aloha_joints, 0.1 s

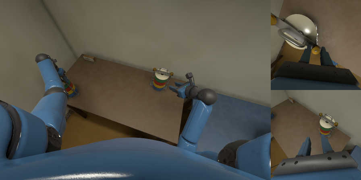R joints 17 -6 134 34 -92 137, 481 -208 1108, 64 39 -66, 59 -80 9, 36. L joints 39 46 48 0 -94 151, 548 597 984, 0 0 -100, 17 -99 0, 33. Torso joints 788. Base. Camera 97 5 1697, 50 4 -87, 7 -100 0
[0.684, 0.796, 0.835, 0.000, -1.632, 2.630, 0.35, 0.302, -0.104, 2.347, 0.601, -1.598, 2.393, 0.39, 0.788, 0.000, 0.000, 0.000]

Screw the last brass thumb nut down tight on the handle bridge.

[0.684, 0.796, 0.835, 0.000, -1.632, 2.628, 0.00, 0.302, -0.104, 2.346, 0.601, -1.598, 2.393, 0.39, 0.788, 0.000, 0.000, 0.000]
